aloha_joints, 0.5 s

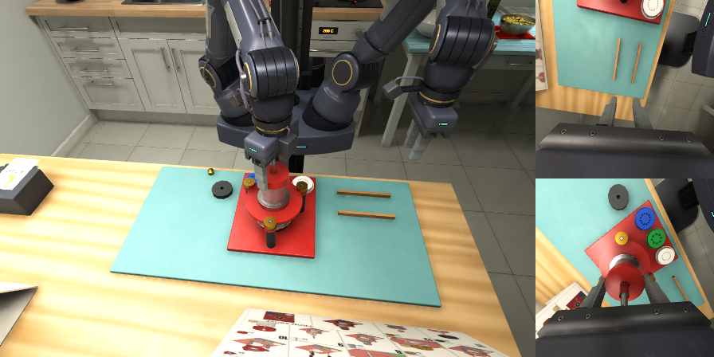R joints -51 44 -33 75 4 74 143, 487 7 1048, 0 0 -100, -87 50 0, 65. L joints 43 11 48 98 -29 78 -73, 407 297 1070, 0 0 -100, -100 -9 0, 28. Torso joints 513. Base. Camera 912 59 1495, -67 -10 -73, -12 99 -3
[0.755, 0.192, 0.840, 1.715, -0.504, 1.357, -1.276, 0.25, -0.890, 0.767, -0.569, 1.312, 0.070, 1.294, 2.499, 0.59, 0.513, 0.000, 0.000, 0.000]

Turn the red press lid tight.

[0.755, 0.191, 0.840, 1.715, -0.504, 1.356, -1.276, 0.25, -0.905, 0.775, -0.596, 1.309, 0.089, 1.299, 2.609, 0.69, 0.513, 0.000, 0.000, 0.000]
